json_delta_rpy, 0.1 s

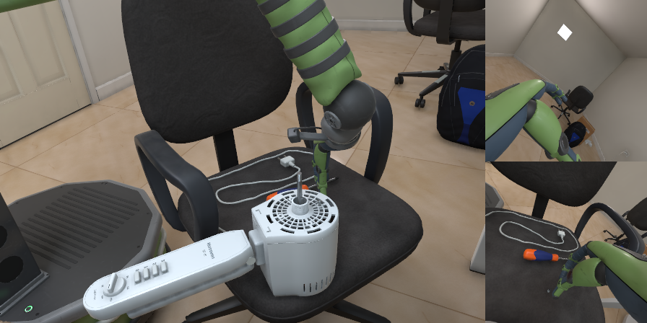R 195 -765 511, -3 -2 -100, 87 49 -3, 35, tips 23 27 147, 23 59 144, 6 95 143. L 533 -87 1014, 38 -88 -27, -92 -36 -12, 118, tips 15 27 141, 23 -110 144, 6 -110 144. Camera -432 -980 987, 72 47 -52, 50 -86 -10

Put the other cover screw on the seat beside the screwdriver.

{"right": {"position": {"x": -6.2, "y": -2.9, "z": 21.6}, "rotation": {"roll": 0.0, "pitch": -0.1, "yaw": 1.3}}}
